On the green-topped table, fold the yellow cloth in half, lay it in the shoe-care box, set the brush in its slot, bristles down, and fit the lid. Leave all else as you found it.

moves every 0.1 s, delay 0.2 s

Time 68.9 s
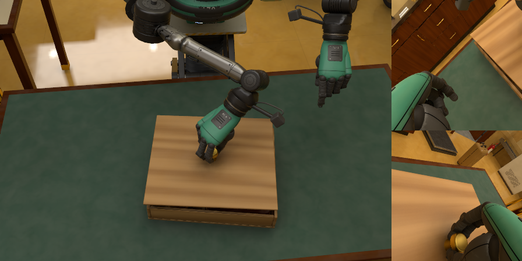C551 R508726415489599506422495437009t515536623i524561625m506559624r490543556l478542551e471677487 L578703446500600500509500600038t515490624i515417625m506457574r490459566l479461560e633675534

R502510500497501505500
R502507502
R503505504
R505502506
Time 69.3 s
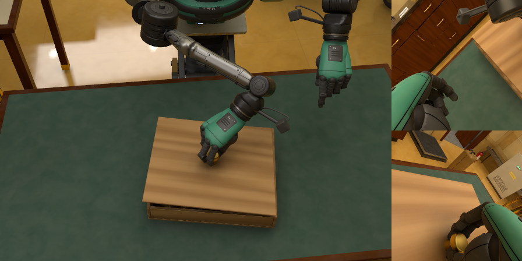C551 R508729414479598501422484440009t515536623i524561625m506559624r490543556l478542551e476681488 L578703446500600500509500600038t515490624i515417625m506457574r490459566l479461560e633675534

R506500506t502513496i498488496
R506500505500500500500
R504502504501500499500
R501505502502500497500
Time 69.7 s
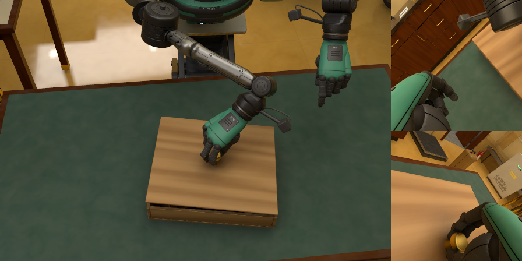C551 R510731416480598501422485440009t515536623i524561625m507559624r490543556l478542551e476682488 L578703446500600500509500600038t515490624i515417625m506457574r490459566l479461560e633675534

R500506501503500496500
R500505500503500496500
R500504500503499497500
hold
